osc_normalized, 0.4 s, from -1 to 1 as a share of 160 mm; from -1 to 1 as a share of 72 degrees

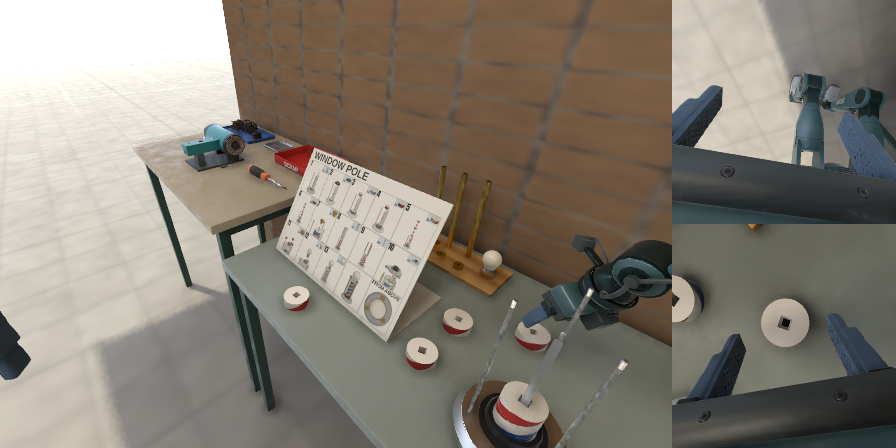R 472 -465 80, 41 1 -91, 4 -100 1, 78. L 330 309 291, -1 0 -100, 0 -100 0, 110. Base. Head -8 32. Camera 118 -12 544, 84 -12 -53, -14 -99 0

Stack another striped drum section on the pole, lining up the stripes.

[0.045, 0.010, -0.226, 0.006, -0.008, -0.008, -0.37, 0.000, 0.000, 0.000, 0.000, 0.000, 0.000, -1.00, 0.000, 0.000, 0.000, 0.000, 0.000]
